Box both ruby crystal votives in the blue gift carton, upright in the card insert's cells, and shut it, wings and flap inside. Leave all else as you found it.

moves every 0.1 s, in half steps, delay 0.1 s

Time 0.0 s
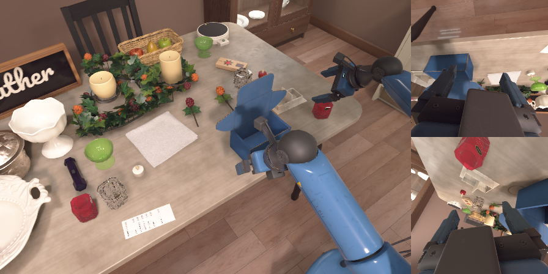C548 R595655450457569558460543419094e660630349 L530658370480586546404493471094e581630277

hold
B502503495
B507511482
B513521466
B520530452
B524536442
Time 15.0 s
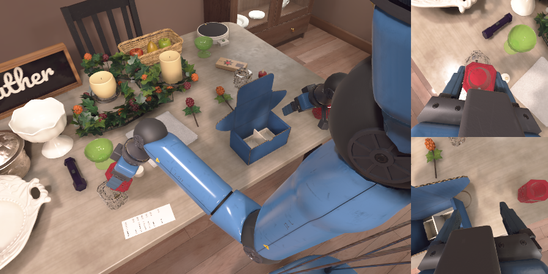C548 R577668438481582554595501532084e634630342 L435661367444582513527503596060e526629307

R598512549500520500500 L590490530498554502500
R593510546502520500500 L590490530496554502500
R587510542502518498500 L590490532496554502500
R566508531500514498500 L592490530498554502500
R544504521500508498500 L592490530500554502500
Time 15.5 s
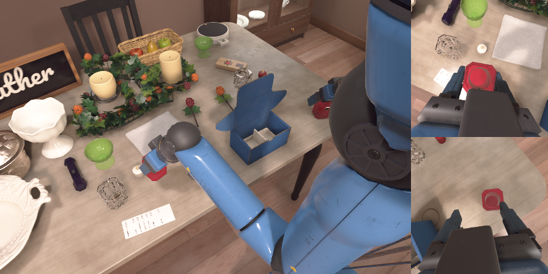C548 R604671451492582556599500514084e636630343 L460659376456582537571507570060e538630296

R521500511 L594490529500554500500
R506500502500502500500 L594490527498554500500
L592490528500554500500
L592490528500554500500
R500500500 L592492530500554500500
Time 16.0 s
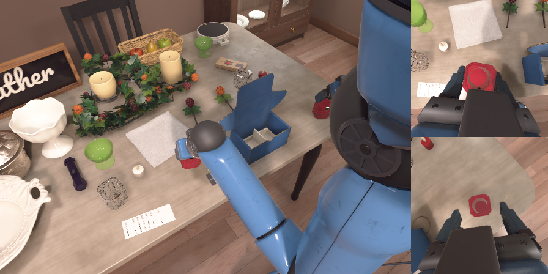C548 R609671454494582556599500510084e636630345 L486656383479582553596508526060e543630289

L588496532500554498500
L585498536500554496500
L581502540500554496500
L577506547500554496500
L574508551500554496500
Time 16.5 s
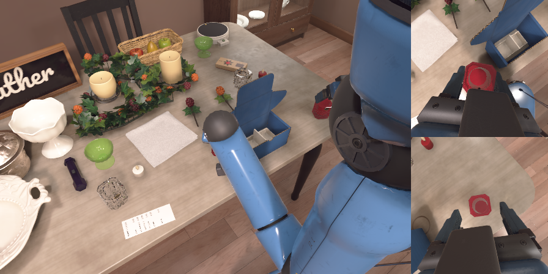C548 R609672454494582556600500510084e636630345 L510656393509583556596507474060e540630292

L570510553498554494500
L566514555498554494500
L564514558498554494500
L560512554498550494500
L547508543500540496500
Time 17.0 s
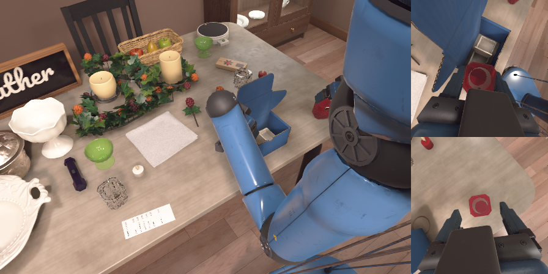C548 R609672454494582556600500510084e636630345 L529660407539583541571502430060e533629310

L534506528500528498500
L517502515500514498500
L504498504
hold
L500496498500500500500
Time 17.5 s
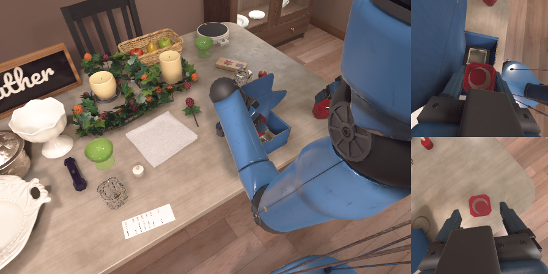C548 R609672454494582556600500510084e636630345 L537662414549582531554500416060e531626321

R500502500 L500500500
R500514506 L500514502502500504500
R499528514 L498530504504500506500
R498546522 L498546506507500508500
R498560526 L501556508507500510500
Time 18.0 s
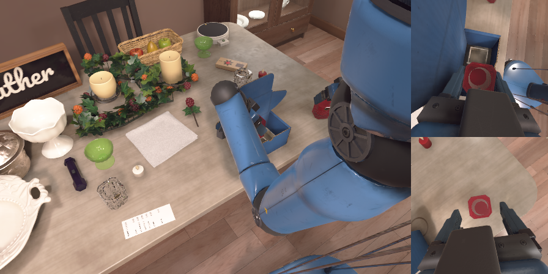C548 R609675456494582556599500510084e635630346 L537665415547583532553502416060e531627320

R497550520 L502550506505500508500
R499532512500500500460 L504538504
R500516506502500500460 L502528502
R500504500502500500460 L500518500
R500498498500500500500 L502512496
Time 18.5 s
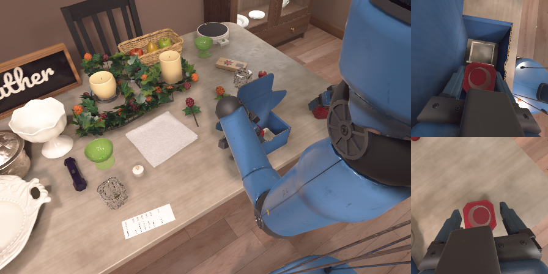C548 R609687461495582557600500510084e634629351 L537679417543584534553508416060e532627319

R500498498500500500460 L502510496
R500498500500500500460 L500512498498500498500
R500500500500500500490 L498514500494500494500
R500500500500500500490 L498514502492500495500
R500500500500500500490 L498514502492500497510
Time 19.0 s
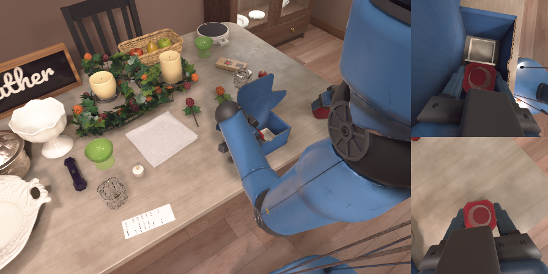C548 R609687461495582557600500510060e634629351 L537683416544584532553505415060e532627320

L500508500496500496506
hold
L500502498
hold
hold
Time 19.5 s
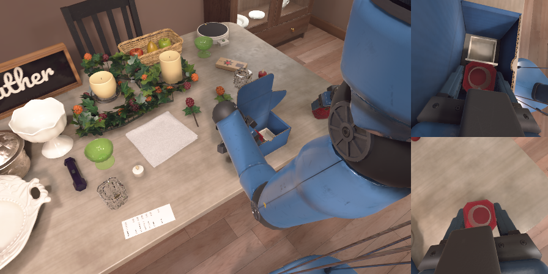C548 R609687461495582557600500510060e634629351 L537685417546584530553500415066e531626323

hold
hold
R500484500 L500484500
R498464498500496500500 L498466498
R487436491502484498500 L496444494
R477416480502468496500 L491424489500500500470
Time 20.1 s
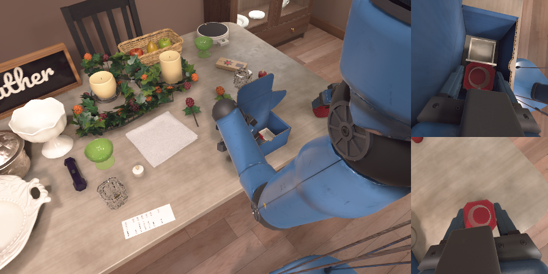C548 R608683461494582556599500511060e634629350 L537682417546584529553500415066e531626322

R466416472502458494500 L480418475
R458430467503452492500 L467422460500500498500
R451450463505448492500 L453426457502500494500
R449466459506448494500 L443432462503500492500
R447478458504448494500 L432440473505500490500
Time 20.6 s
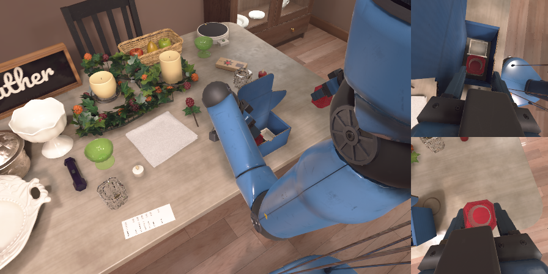C548 R599664453477582553587493549060e635630346 L530660409547583531554500416048e530627318

R447484458504448494500 L425450487505500490500
R447486458504448496500 L425474513503500492500
R445488460504448496500 L432498533503500492500
R445492462502450496500 L450506534504500494500
R445494464500450498500 L470508526
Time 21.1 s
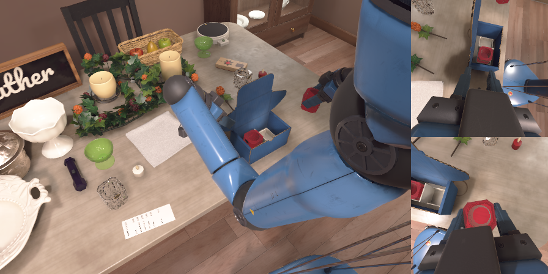C548 R584660441458582539552486584060e635630345 L510650409554577534554499416036e520624323

R445496466498448498500 L487504513
R446496468496448498500
R446498468494448500500
R446500470492450501500
R446502474490450501500
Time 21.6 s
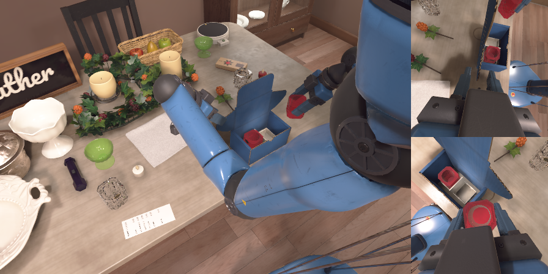C548 R568660431446583512505488599060e631629353 L506651412555576535554500416036e518622327

R446504476490450501500
R448504476490450499500 L500500500
R452504477492452499500
R461502481492462501500
R473500486494474500500
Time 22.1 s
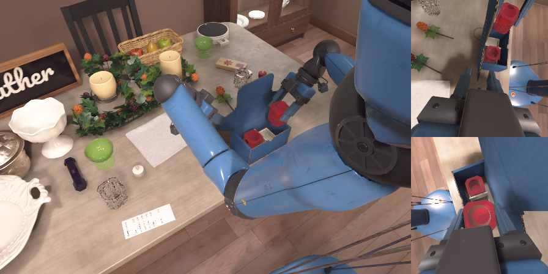C548 R553662424449583478458498591060e621623367 L506652412555576535554500416036e518622327

R487498493498486500500
hold
R502496500
hold
R500500500
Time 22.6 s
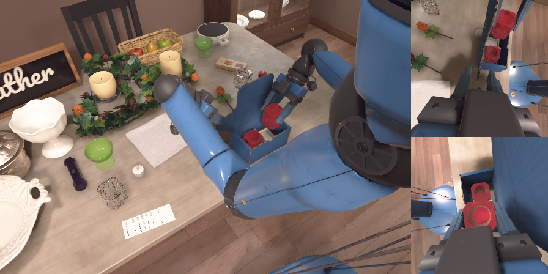C548 R549662423452583470446500584060e618621371 L506651412555576535554500416036e518622327

R498512500502500502500
R496528500504500506500
R494544500507500508500
R494554500509500507500
R494550498506500504500
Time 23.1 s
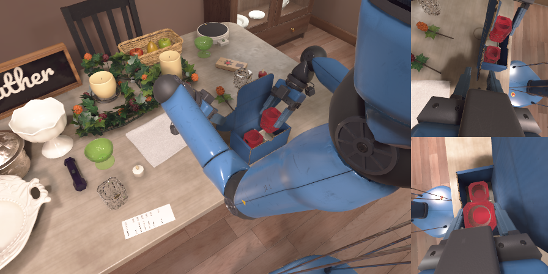C548 R548668423449582472446496584060e618621370 L506652412555576535554500416036e518622327

R494540498
R496528500
R500518498
R502512496
R504510496
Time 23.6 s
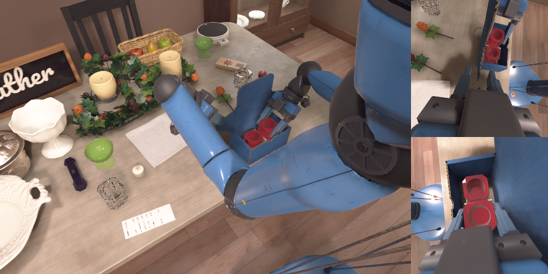C548 R547679423448582474446493584060e618622370 L506652412555576535554500416036e518622327

R502512498496500498500
R500516502494500496500
R498516504492500495500
R498514502492500495510
R500508500496500496506
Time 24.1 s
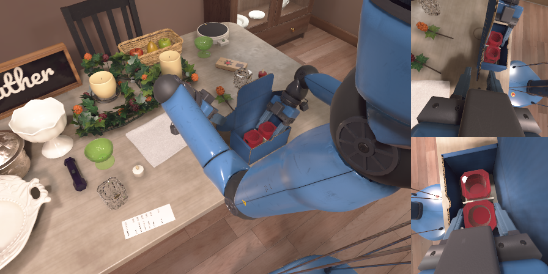C548 R547684423450582471446498584060e616620373 L506651412555576535554500416036e518622327

hold
hold
hold
hold
hold
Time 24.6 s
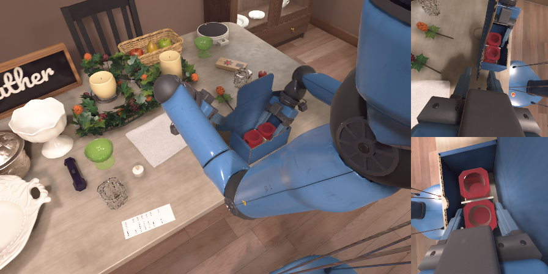C548 R547685423452582469446500584066e616619374 L506651412555576535554500416036e518622327

hold
hold
R502484500
R504468502
R506446502
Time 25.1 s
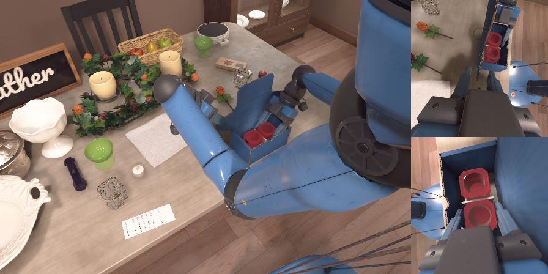C548 R547684423452582469446500584066e616619374 L506651412555576535554500416036e518622327

R512426503500500500470
R529420508
R549424513498498502500
R560430524496498504500
R563436538494500506500
